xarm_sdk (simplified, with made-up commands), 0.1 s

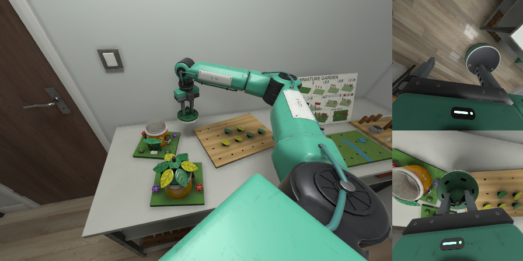R 630 -395 176, 0 -1 -100, -14 -99 1, 34. L 359 502 314, 0 0 -100, 0 -100 0, 110. Base. Head -38 42. Camera 120 -51 596, 58 -46 -67, -61 -79 0
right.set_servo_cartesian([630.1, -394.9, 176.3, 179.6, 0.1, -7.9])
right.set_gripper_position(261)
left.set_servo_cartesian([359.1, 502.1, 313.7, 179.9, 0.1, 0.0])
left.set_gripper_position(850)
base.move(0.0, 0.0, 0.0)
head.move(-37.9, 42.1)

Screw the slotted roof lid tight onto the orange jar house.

right.set_servo_cartesian([649.0, -337.8, 183.4, 180.1, -0.1, 0.8])
right.set_gripper_position(175)
left.set_servo_cartesian([359.2, 502.5, 313.7, 179.9, 0.1, 0.0])
